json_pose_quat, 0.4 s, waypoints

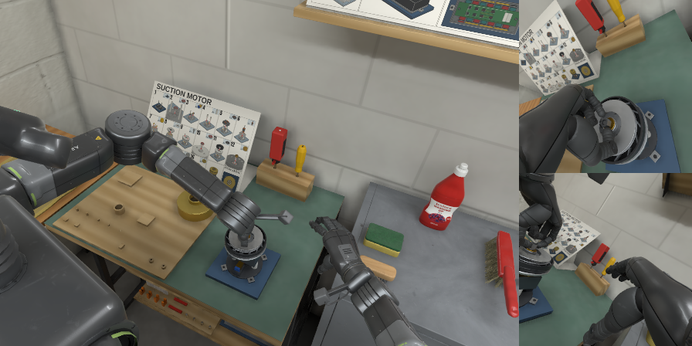R 554 -190 152, 34 55 -76, 50 58 64, 96, tips 15 -12 123, 21 106 124, 4 106 125, -13 107 122, -28 104 102. L 475 -17 130, 1 0 -100, -79 -61 0, 10, tips 17 -29 106, 17 -65 108, 6 -43 74, -10 -40 66, -22 -39 60. Base. Camera -24 -387 868, 63 43 -64, 61 -79 7
{"right": {"position": [0.554, -0.190, 0.152], "rotation": [0.075, 0.311, 0.885, 0.337], "gripper": 0.096, "thumb": [0.015, -0.012, 0.123], "index": [0.021, 0.106, 0.124], "middle": [0.004, 0.106, 0.125], "ring": [-0.013, 0.107, 0.122], "little": [-0.028, 0.104, 0.102]}, "left": {"position": [0.475, -0.017, 0.130], "rotation": [0.000, 0.897, -0.443, 0.004], "gripper": 0.010, "thumb": [0.017, -0.029, 0.106], "index": [0.017, -0.065, 0.108], "middle": [0.006, -0.043, 0.074], "ring": [-0.010, -0.040, 0.066], "little": [-0.022, -0.039, 0.060]}, "base": [0.000, 0.000, 0.000]}

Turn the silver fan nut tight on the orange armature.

{"right": {"position": [0.554, -0.189, 0.152], "rotation": [0.072, 0.304, 0.888, 0.336]}, "left": {"position": [0.475, -0.017, 0.129], "rotation": [-0.001, 0.913, -0.409, 0.001], "gripper": 0.011, "thumb": [0.018, -0.029, 0.106], "index": [0.018, -0.065, 0.108], "middle": [0.006, -0.043, 0.073], "little": [-0.021, -0.040, 0.059]}}
